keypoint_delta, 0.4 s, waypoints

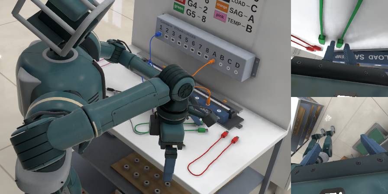R 104 679 749, 0 100 0, 5 0 -100, 110. L 309 1068 1420, 61 79 8, -12 0 99, 26. Base. Camera 1090, 5 56 82, 100 -8 0

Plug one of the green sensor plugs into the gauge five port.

R500500500 L500506500 B500500500
